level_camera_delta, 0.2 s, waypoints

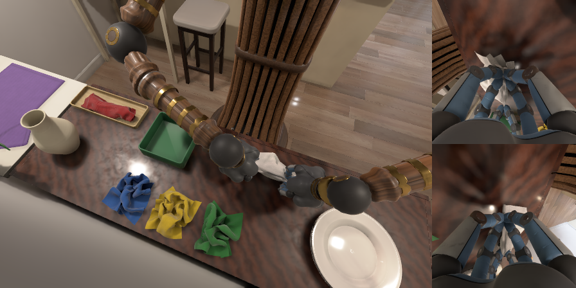R 119 694 278, 31 92 24, 87 -37 32, 3, tips 0 -11 178, 10 -1 178, 1 11 181, -10 -1 181. L 277 696 216, -6 92 38, 42 37 -83, 4, tips 0 11 177, 14 -2 177, 2 -12 177, -13 1 177. Base. Camera 745, 2 88 47, 100 -2 0

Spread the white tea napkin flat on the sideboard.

R482518455507501498497t500507496i489501494m499484491r516501491 L482518455507499497496t500495497i492501496m498509495r508499495 B500499500
